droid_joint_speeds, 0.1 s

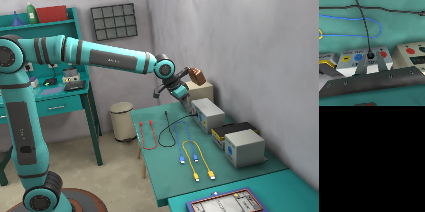R joints 1 0 108 5 47 -12, 732 3 82, 41 6 -91, -14 99 0, 26. Camera 430 -987 529, 16 91 -38, 97 -22 -10

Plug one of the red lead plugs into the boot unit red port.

[0.10, -0.18, 0.19, 0.57, 0.19, -1.45, 0.71]
